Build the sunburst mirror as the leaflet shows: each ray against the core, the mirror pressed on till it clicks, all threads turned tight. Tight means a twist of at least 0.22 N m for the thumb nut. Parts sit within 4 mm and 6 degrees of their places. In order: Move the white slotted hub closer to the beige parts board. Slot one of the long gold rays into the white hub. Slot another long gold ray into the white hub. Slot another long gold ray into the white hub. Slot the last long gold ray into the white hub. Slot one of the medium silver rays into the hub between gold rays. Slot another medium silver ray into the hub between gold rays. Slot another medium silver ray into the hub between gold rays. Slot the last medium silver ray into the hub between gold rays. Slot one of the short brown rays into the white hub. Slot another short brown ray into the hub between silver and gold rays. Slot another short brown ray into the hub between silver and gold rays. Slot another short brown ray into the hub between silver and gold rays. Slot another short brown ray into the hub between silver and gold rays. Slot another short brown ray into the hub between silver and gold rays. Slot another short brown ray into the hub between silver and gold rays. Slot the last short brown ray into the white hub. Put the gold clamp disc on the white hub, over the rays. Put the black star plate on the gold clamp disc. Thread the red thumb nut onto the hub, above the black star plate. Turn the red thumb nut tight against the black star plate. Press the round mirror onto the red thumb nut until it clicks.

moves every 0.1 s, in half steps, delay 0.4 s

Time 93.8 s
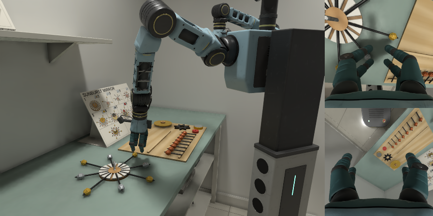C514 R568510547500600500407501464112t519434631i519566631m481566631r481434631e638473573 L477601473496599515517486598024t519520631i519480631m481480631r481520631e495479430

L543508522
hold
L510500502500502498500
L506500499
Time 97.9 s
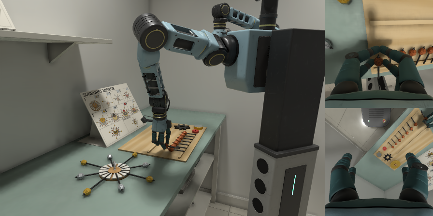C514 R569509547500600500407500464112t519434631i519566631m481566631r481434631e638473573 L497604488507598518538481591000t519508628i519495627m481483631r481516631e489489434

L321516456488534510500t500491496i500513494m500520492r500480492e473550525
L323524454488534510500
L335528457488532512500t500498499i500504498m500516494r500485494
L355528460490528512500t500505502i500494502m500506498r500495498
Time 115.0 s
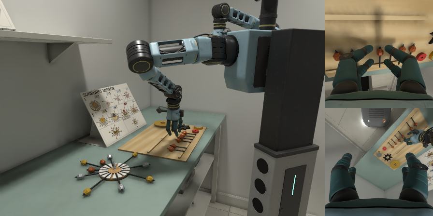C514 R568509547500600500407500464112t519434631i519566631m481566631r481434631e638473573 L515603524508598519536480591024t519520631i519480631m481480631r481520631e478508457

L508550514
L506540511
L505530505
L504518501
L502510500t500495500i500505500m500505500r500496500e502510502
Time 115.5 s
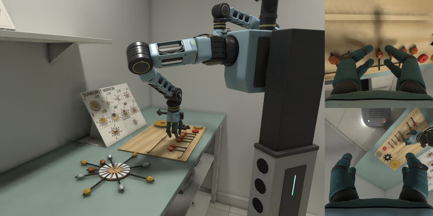C514 R568509547500600500407500464112t519434631i519566631m481566631r481434631e638473573 L515607525508598519536480591024t519520631i519480631m481480631r481520631e478510462

hold
L502504498t500495500i500505500m500505500r500496500
Lt500499500i500501500m500501500r500499500
Lt500497499i500505498m500507498r500494498
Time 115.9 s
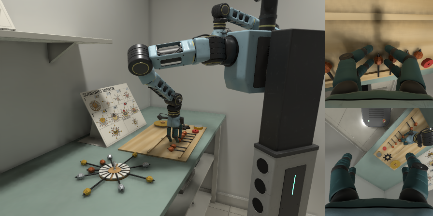C514 R568510547500600500407500464112t519434631i519566631m481566631r481434631e638473573 L516613527508598519536480591024t519520631i519480631m481480631r481520631e477512467

Lt500493497i500511495m500513495r500487495
L502500500t500489495i500517492m500519492r500480492
Lm500519492r500480492
Li500508496
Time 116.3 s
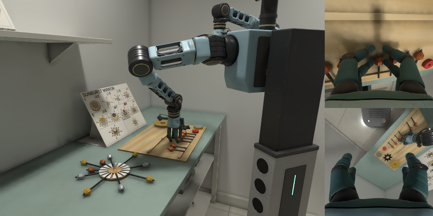C514 R568509547500600500407500464112t519434631i519566631m481566631r481434631e638473573 L516614527508598519536480591014t519515631i519485631m481483631r481519631e477513467

Lt500502500i500498501m500510496r500490496
L502498500t500506502i500492503m500504499r500496499
L502486500t500505502
L502470498502502500500t500501501i500497502m500507498r500493498
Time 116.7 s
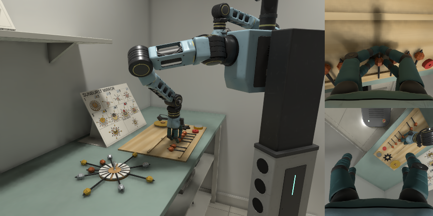C514 R568510547500600500407500464112t519434631i519566631m481566631r481434631e638473573 L516614527508598519536480591000t519507628i519495626m481484631r481517631e478513467

L499450494500506500500t500494498i500507497m500515494r500485494
L491436482500516502500t500491496i500513494m500520491r500480492
L476436463498536502500r500481492
L458446441495558503500t500496498
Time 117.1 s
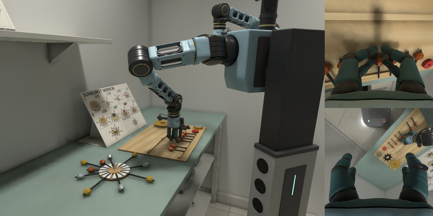C514 R568510547500600500407500464112t519434631i519566631m481566631r481434631e638473573 L516613527508598519536480591007t519512630i519489629m481483631r481518631e478513467

L438464417493584507500t500502501i500498501m500510496r500490497
L426482398490606508500t500506502i500492503m500504498r500497499
L416494384490618510500t500506502m500504499e539478404
L413500378492624511500t500502501i500498501m500508498r500493498e542480408
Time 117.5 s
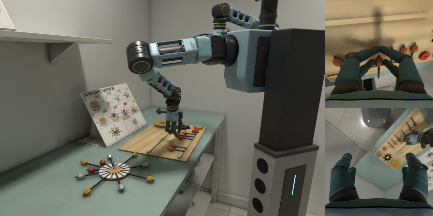C514 R568510547500600500407500464112t519434631i519566631m481566631r481434631e638473573 L513603523510598517550481585000t519507628i519495627m481484631r481517630e479508456

L412506375493626513500t500495498i500508497m500515494r500485495e544478417
L412512375495628513500t500491496i500514494m500520491r500481492e544476427
L410520373497628514500i500511495
L410526375499626514500m500519492
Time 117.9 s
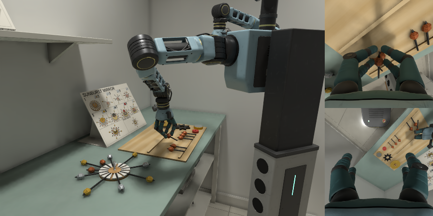C514 R568510547500600500407500464112t519434631i519566631m481566631r481434631e638473573 L502601509511599508585486550007t519512629i519489629m481483631r481518631e482504444

L416530382502618513500t500501501i500498501m500510496r500490497
L424530394504606513500t500506503i500491503m500504499r500497499e526472470
L442524418502582509500i500492503e518486481
L460518442503558507500t500502501i500497501m500508498r500493498e510490490
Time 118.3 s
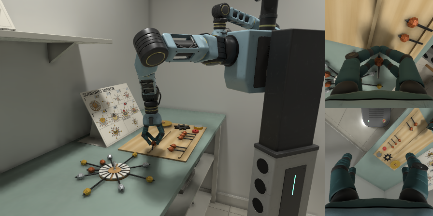C514 R568510547500600500407500464112t519434631i519566631m481566631r481434631e638473573 L487603489507600500599493485000t519508627i519496627m481484631r481517630e489501431

L478510465501534504500t500494497i500508496m500515494r500485494e505494495
Lt500490496i500514494m500520492r500481492
Lr500481492
Lt500496498i500507497
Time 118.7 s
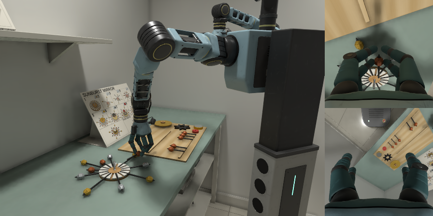C514 R568509547500600500407500464112t519434631i519566631m481566631r481434631e638473573 L476608474501600500576499435008t519513630i519489629m481483631r481518631e494496426

Lt500502501i500497501m500510496r500490497
Lt500506502i500491503m500504499r500497499
L502502498i500492503
L502512498503500496500t500502500i500497501m500507497r500493498
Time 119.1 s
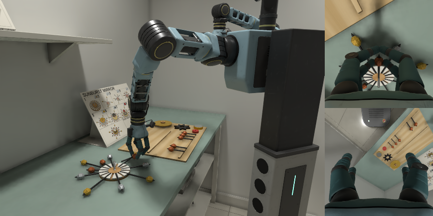C514 R568510547500600500407500464112t519434631i519566631m481566631r481434631e638473573 L474609471500600500569500428000t519507628i519495627m481484631r481517630e495496425

L501522496505498495500t500495498i500508497m500515494r500485495
L499528496505498495500t500491496i500514494m500520491r500480492
L498528498m500519492r500481492
L499522496i500507496
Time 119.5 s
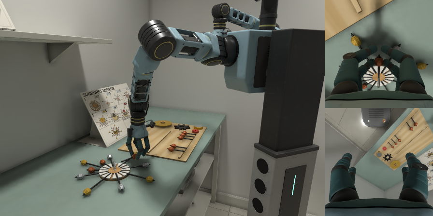C514 R568509547500600500407500464112t519434631i519566631m481566631r481434631e638473573 L474609470500600500569500428008t519512630i519489629m481483631r481518631e495496425

L499516496t500501501i500498501m500510496r500490497
L499510496t500506503i500491503m500504499r500497499
L499508496i500492503
L499504496t500502501i500497501m500508498r500493498
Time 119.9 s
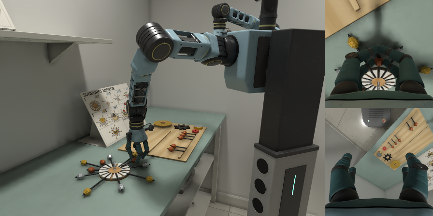C514 R568509547500600500407500464112t519434631i519566631m481566631r481434631e638473573 L473613470503600503569500428000t519508627i519495627m481484631r481517630e493497427

L499502496t500497499i500504499m500511496r500489497
Lt500499499i500502499m500507497r500493497
Lt500506501i500494501m500500499r500499499
Lt500511502i500488503m500495500r500504500
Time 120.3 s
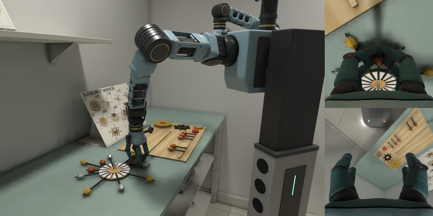C514 R568509547500600500407500464112t519434631i519566631m481566631r481434631e638473573 L473615470503600503570500428008t519513630i519489629m481483631r481518631e491498428

Li500489503r500504501
Lm500496501r500504501
Lm500498500
Li500498500r500501500
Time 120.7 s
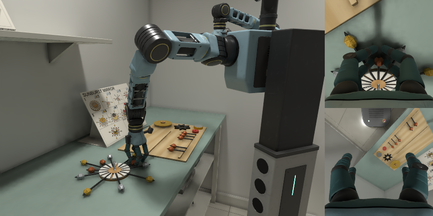C514 R568510547500600500407500464112t519434631i519566631m481566631r481434631e638473573 L472616469503600503570500428010t519514630i519488629m481482631r481518630e491498428

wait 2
L502484498
L502468500t500499500i500502500m500501500r500499500
L507446505500504500500t500496498i500507498m500506498r500494498e526482472
L515432515500508502500t500499500i500501500m500501500r500499500e533480466
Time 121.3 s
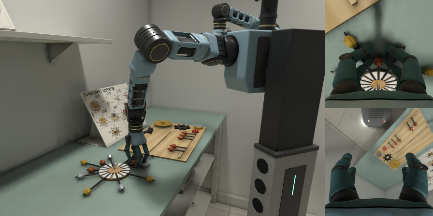C514 R568509547500600500407500464112t519434631i519566631m481566631r481434631e638473573 L472616469503600503570500428026t519521631i519479631m481478631r481522631e491498429

L532428537501520504500
L551436563500532508500m500499501
L574456593502548513500
L589476619503560515500
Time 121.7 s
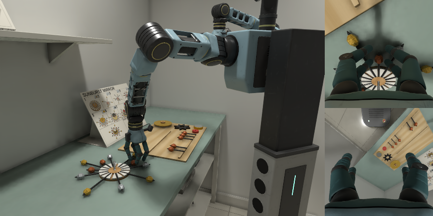C514 R568510547500600500407501464112t519434631i519566631m481566631r481434631e638473573 L472612470503600503569500428023t519520631i519480631m481480631r481520631e493496426

L599490633507566516500e446534559
L604496638509570516500e438550580
L606496638511570516500
L606496638511570516500
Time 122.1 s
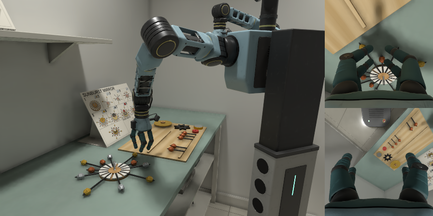C514 R569509547500600500407501464112t519434631i519566631m481566631r481434631e638473573 L479602478499600503558502419024t519520631i519480631m481480631r481520631e496494424

L606496638513570515500
L606498638514570513500
L600500629515566509500
L590502615515558507500
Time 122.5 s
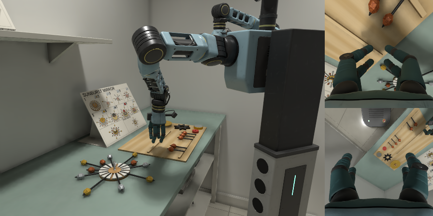C514 R568509547500600500407501464112t519434631i519566631m481566631r481434631e638473573 L494601499492599507524509403024t519520631i519480631m481480631r481520631e487500435

L569504586513546505500
L548506560509532504500
L529506532
hold
